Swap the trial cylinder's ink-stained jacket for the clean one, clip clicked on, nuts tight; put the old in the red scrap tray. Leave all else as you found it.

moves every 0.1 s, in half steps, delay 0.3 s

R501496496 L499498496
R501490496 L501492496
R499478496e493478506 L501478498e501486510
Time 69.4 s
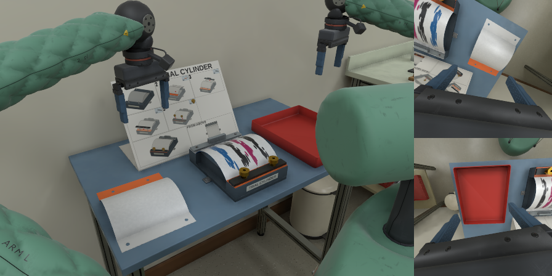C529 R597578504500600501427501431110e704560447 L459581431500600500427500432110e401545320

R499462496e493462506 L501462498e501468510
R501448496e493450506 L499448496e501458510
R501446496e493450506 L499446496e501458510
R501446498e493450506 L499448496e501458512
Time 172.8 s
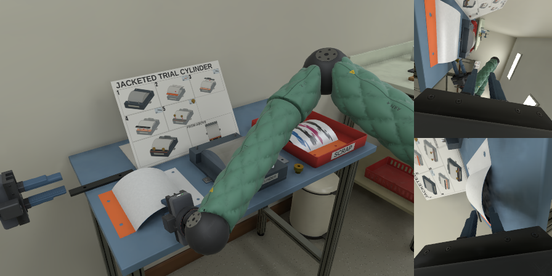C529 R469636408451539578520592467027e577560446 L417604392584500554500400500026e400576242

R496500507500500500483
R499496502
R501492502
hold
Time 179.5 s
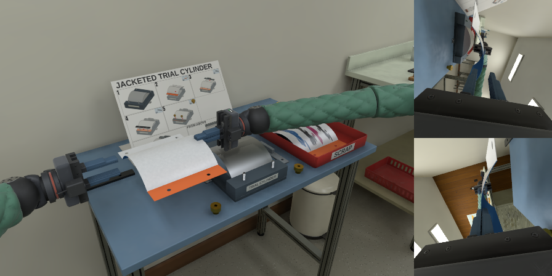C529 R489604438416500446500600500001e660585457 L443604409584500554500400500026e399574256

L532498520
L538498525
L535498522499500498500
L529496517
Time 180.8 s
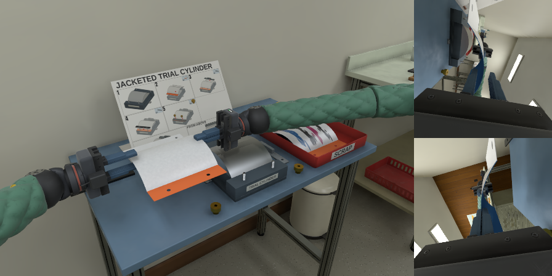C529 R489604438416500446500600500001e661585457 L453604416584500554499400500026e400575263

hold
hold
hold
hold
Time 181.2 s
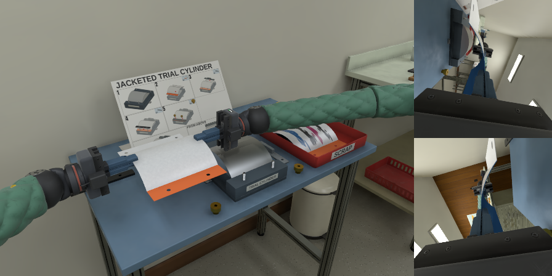C529 R489604438416500446500600500001e661585457 L453604416584500554500400500001e400575263

hold
hold
R502498499500500500521
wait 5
R511496503
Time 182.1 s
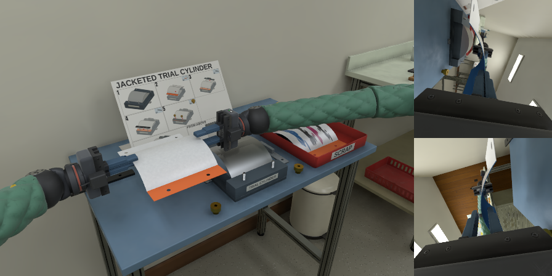C529 R489604439416500446500600500022e661585457 L453604416584500554500400500001e400575263

R528496513
R547494527500500500504 L501496498
R559492536
R572490545e546492486 L510498506
R587486555 L525500516e504502538
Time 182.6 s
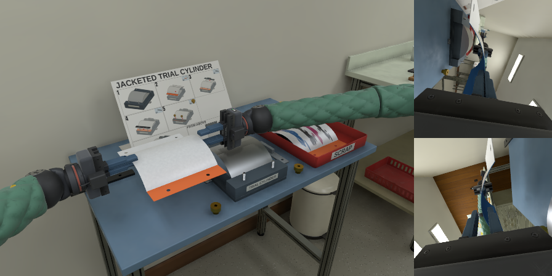C529 R494604442416500446500600500022e666585456 L453604416584500554500400500001e400575263

R598484565505498495500 L544504532501500502500e506498554
R601488568509498487500 L562504545e508502566
R597498567515500477500 L572508551e509514578
R588506565520500468500 L572508553e511516580
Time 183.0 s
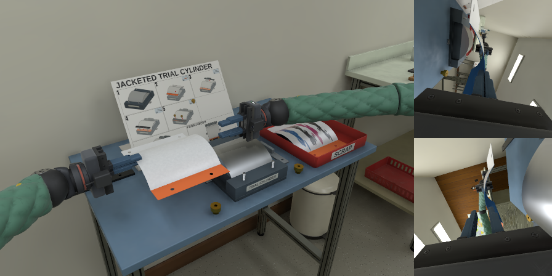C529 R512602453416502446502600501026e680582451 L458605420584500554500400500001e400575267

R582512565526498458500 L570508554e514516581
R581520569534498449500 L570510552e518514580
R579524572538498442500 L572508553500500500500e520514582
R579528570541500437500e486450495 L577508554
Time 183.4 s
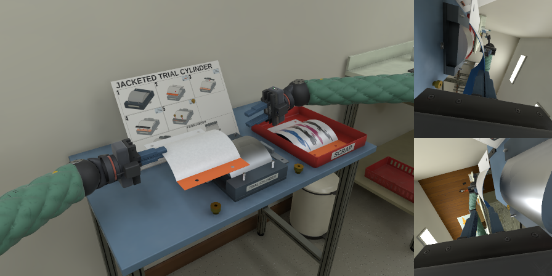C529 R532604468419527448523596514026e691572445 L473608432584501554501400500001e402576281

R572524566540500440500e475470507 L572506551
R574526567539500438500e467470509 L569512548
R573524569539500438500e459468511 L558514540
R573520569541500437500e454472514 L545512529
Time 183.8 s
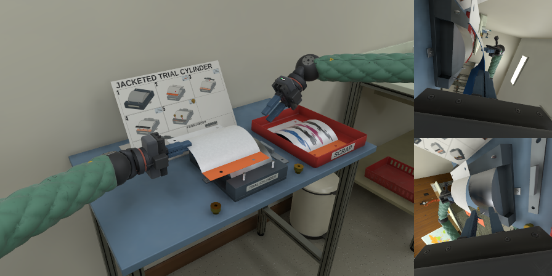C529 R549610484440570461559571537026e692563442 L489610444585501553501400501001e406578296

R567516563538498442500e456476514 L532510518
R557510551533498452500e459486515 L522508511
R543506538525500462500e462492514 L514504505502498499500
R532504527517500473500e464492514 L509502502
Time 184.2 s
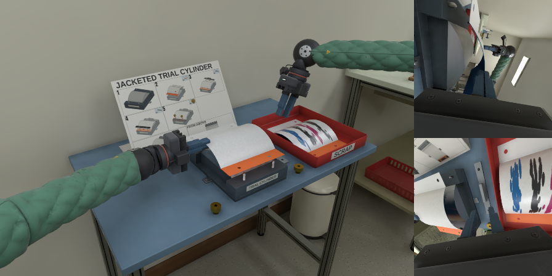C529 R565615499476596485581528551026e688557443 L500614451585501553501400501001e410581306

R519500518512498482500e470488510 L506500500501500498500
R511498509509498487500
R505498505506500492500
R502498499
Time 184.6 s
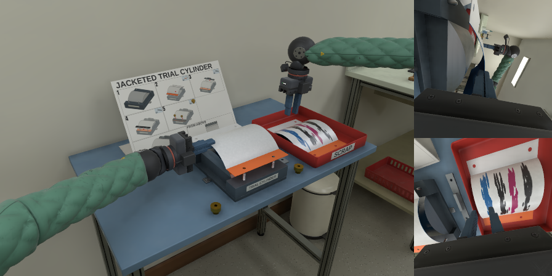C529 R572617506497600497585504553026e685555444 L502615453584500554500400500001e410584308

hold
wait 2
L499496496500500500500
hold
hold
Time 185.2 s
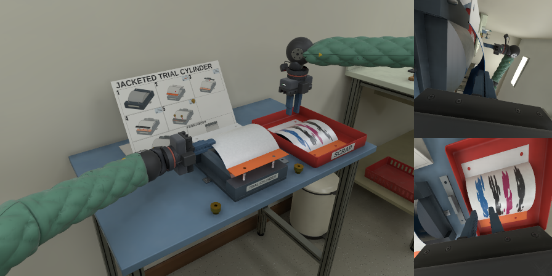C529 R573617507500600500585500553026e684554444 L502615452584500554500400500001e410584308

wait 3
R499496496
L499498496
hold
L499496496
hold
R498496494
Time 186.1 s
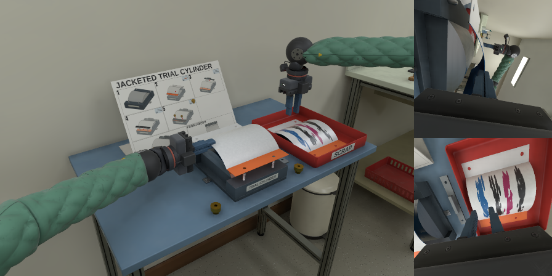C529 R573617507500600500585500553026e684554444 L502615452584500554500400500001e410584308

R486504487 L499502498
R471516479 L499510498
R454528467 L499514496
R439536458 L499516496
R434540454e438498523 L499516496
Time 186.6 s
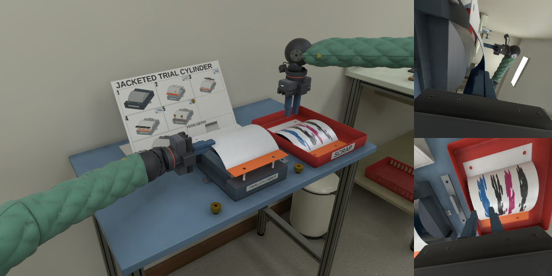C529 R570619505500600500585500553026e682554445 L502616452584500554500400500001e410584308

R439538457e439496521 L501518498
R451528464 L501518498
R464522473 L501518498
R474514482 L499512498
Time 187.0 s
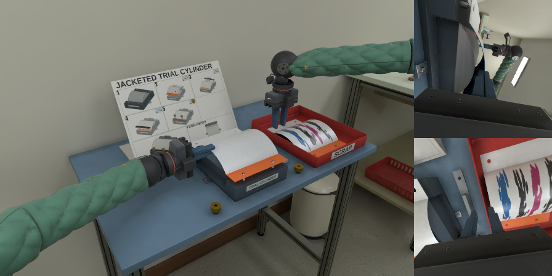C529 R557628496500600500585500553026e673553448 L502620452584500554500400500001e410587308

R482508486 L499506496
R489504489 L499502496
R494502491
hold
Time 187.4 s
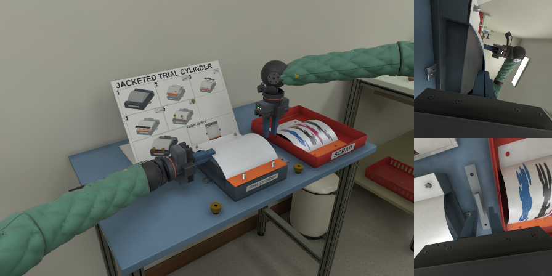C529 R551632493500600500585500553026e668554450 L502624452584500554500400500001e410590309

R497496497
hold
R499496496
hold
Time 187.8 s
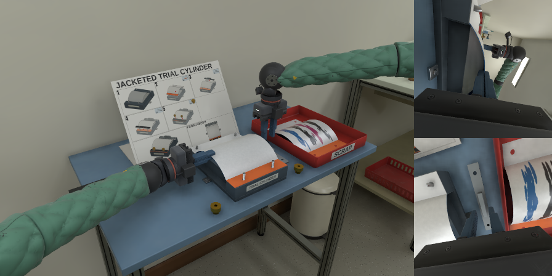C529 R550633492500600500585500553026e668554450 L502624452584500554500400500001e410590308

hold
R499514498 L501496498500500500521
R499534498
R499544498
R499538498 L497498495
R499530496e485532512 L481496484
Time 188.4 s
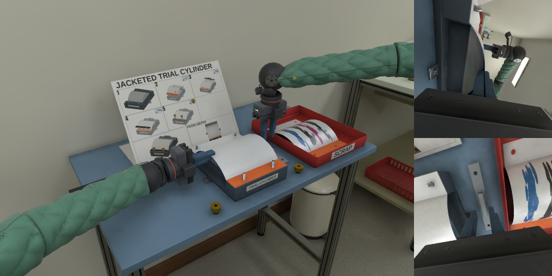C529 R549635492500600500585500553026e667555450 L502624452584500554500400500002e410590309

R499520496e487534512 L464492474
R501512498e486526510 L457474470
R499504498500500500474e486514508 L454454469499498502500
L448442475493496512500
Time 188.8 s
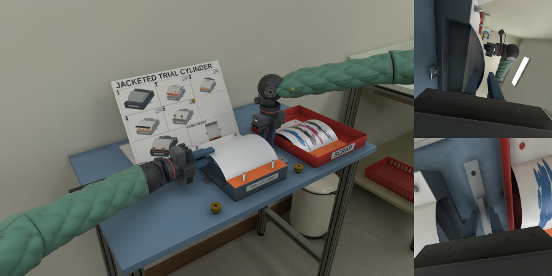C529 R549644492500600500585500553026e667561452 L499624451584500554500400500022e409590305

R501498498 L437442482485492523513e497406468
L434464493474486536500e509392479
L430492500465482547500e526370497
L431504504460480550500e546354517
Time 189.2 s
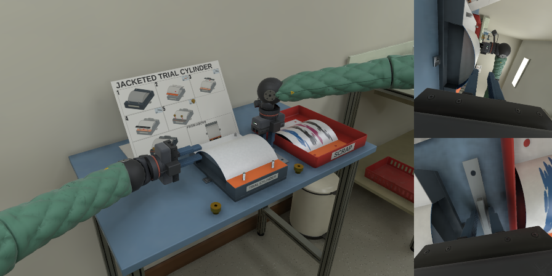C529 R549645492500600500585500553012e667562452 L488615445583507556506400504022e407575296

L427506505456478551500e562348531
L424510502453476550500e577354546
L416512502449472549500e589366561
L405512501443466549500e596388573
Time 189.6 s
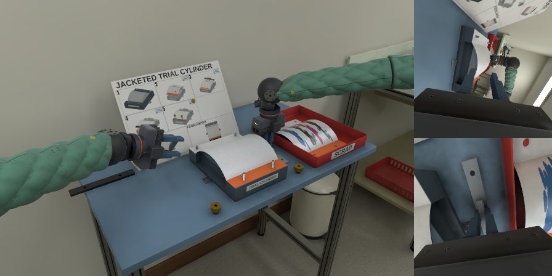C529 R549645492500600500585500553011e667562452 L474614446567546559534411530035e414545295

L401514500443456540500e588426580
L398518499445444534500e569464581
L402520497452434523500e541502576
L406522498459426515500e517534570
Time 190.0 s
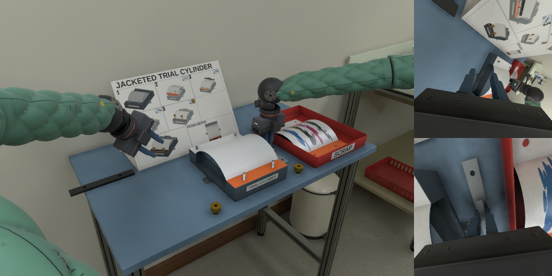C529 R550645492500600500585500553011e667562452 L455616447533583545548444568035e432521305

L413526499465424507500e494562564
L421528501469424502500e481584559
L425526499475424499500e473598555
L431526498476426494500e470612551
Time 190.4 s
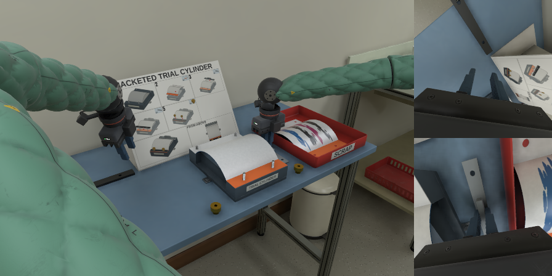C529 R549645492500600500585500553011e667562452 L435621447504597523511477597035e436523315

L446528498482442495500e475604546
L462534498486458495500e484590540
L482530496493478498500e490568534
L495524495e494550522
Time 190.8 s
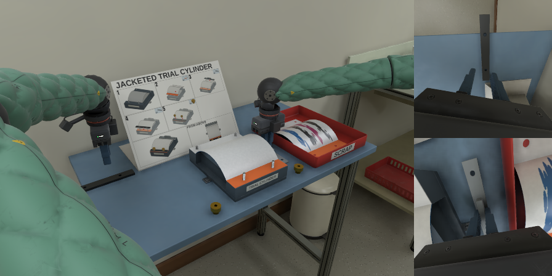C529 R549645492500600500585500553011e667562452 L419626448499600504459495591035e430541322

L497516497
L499508498
L501502498
hold
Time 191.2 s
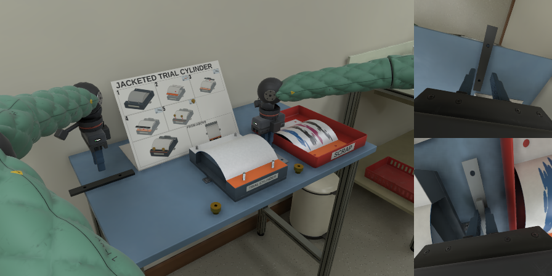C529 R549645492500600500584500554011e667562452 L415633448500600500447500584035e427548323

hold
hold
hold
R499476496
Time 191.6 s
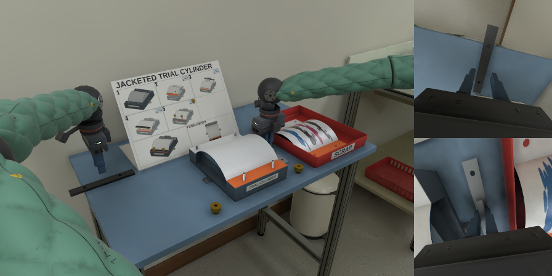C529 R549645492500600500584500554011e667562452 L415634448500600500447500585035e427549323

R499450496
R499418498
R499400496500498500500 L499496496
R486392495500486500500e474464497
R471408493500472500500
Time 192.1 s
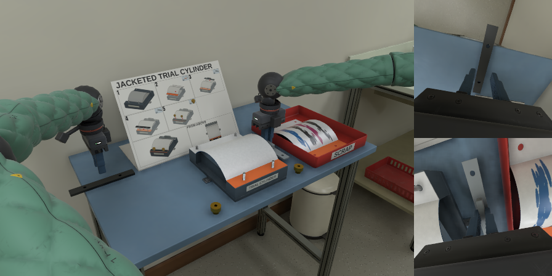C529 R549637492500600500585500553011e668559451 L415634448500600500447500585035e427549323

R450440493502452499500
R438476492502438499500
R431494490500432500500
R433498489500432500500e422504517
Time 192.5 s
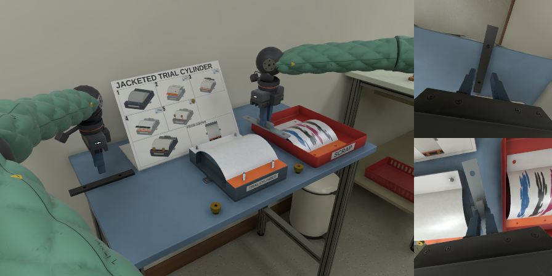C529 R544619491500600500572500569011e664553450 L415634448500600500447500585035e427549323

R432496487501432502500e421504515
R432494487501432502500e421506513
R433496489501432502500
R433494489501432502500
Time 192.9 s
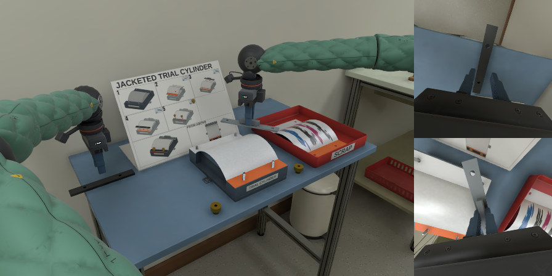C529 R529618490500600500529500596011e651552453 L415634448500600500447500585035e427549324

R433498489500432500500
R435498489500434500500
R444508490501444502500e427518507
R454516492501454502500
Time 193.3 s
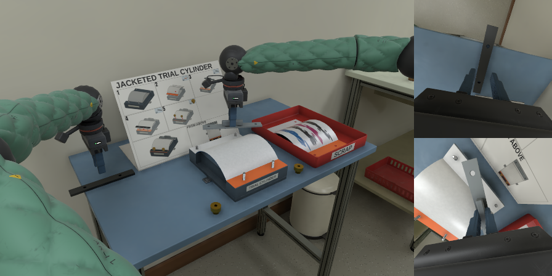C529 R515618488500600500479500598011e637554455 L415634448500600500447500585035e427549323

R476520494500474500500
R488520495500488500500
R497512497
R499506496
